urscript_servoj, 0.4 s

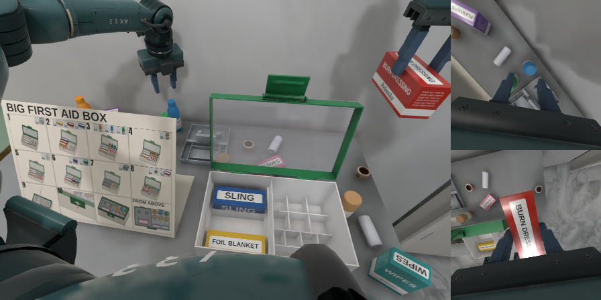R joints 122 19 -116 60 -57 93 18, 566 -154 372, 1 0 -100, 29 -96 1, 48. L joints 106 43 -122 63 -83 73 -110, 599 417 196, 13 19 -97, 79 -61 -1, 42. Torso joints 426. Base. Head 21 47. Camera 104 28 553, 64 24 -73, 36 -93 0
servoj([2.1313, 0.3260, -2.0328, 1.0479, -1.0008, 1.6175, 0.3214]) # right
rq_move(143) # right
servoj([1.8561, 0.7554, -2.1367, 1.0984, -1.4430, 1.2728, -1.9285]) # left
rq_move(157) # left
set_torso([0.426])
set_base([0.000, 0.000, 0.0000])
set_head([0.3655, 0.8220])

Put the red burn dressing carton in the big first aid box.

servoj([2.2626, 0.4531, -1.9495, 1.4503, -0.9627, 1.6141, 0.2062]) # right
rq_move(154) # right
servoj([1.7889, 0.7160, -2.1299, 1.0057, -1.4455, 1.2198, -1.9886]) # left
set_torso([0.427])
set_base([0.000, 0.000, -0.0002])
